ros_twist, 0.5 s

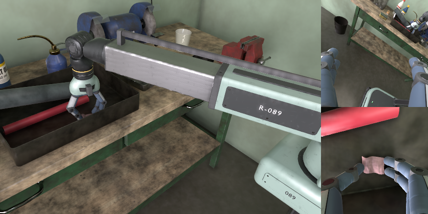R 308 -806 21, 0 -2 -100, -99 17 0, 36, tips 0 -28 146, 12 25 147, -12 27 146. L 614 7 241, 8 -87 -48, -85 -31 42, 126, tips 0 75 145, 12 -74 147, -12 -74 147. Camera 641 -160 581, -58 -56 -59, -73 68 7

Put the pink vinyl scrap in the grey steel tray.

right_twist: {linear: {x: 0.000, y: 0.000, z: 0.000}, angular: {x: 0.00, y: 0.00, z: 0.00}}
right_gripper: {position: 0.022}
right_thumb: {thumb_x: 0.000, thumb_y: 0.009, thumb_z: 0.000}
right_index: {index_x: 0.000, index_y: -0.013, index_z: 0.000}
right_middle: {middle_x: 0.000, middle_y: -0.007, middle_z: 0.000}
left_twist: {linear: {x: 0.000, y: 0.000, z: 0.000}, angular: {x: 0.00, y: 0.00, z: 0.00}}
left_gripper: {position: 0.126}
left_thumb: {thumb_x: 0.000, thumb_y: 0.000, thumb_z: 0.000}
left_index: {index_x: 0.000, index_y: 0.000, index_z: 0.000}
left_middle: {middle_x: 0.000, middle_y: 0.000, middle_z: 0.000}
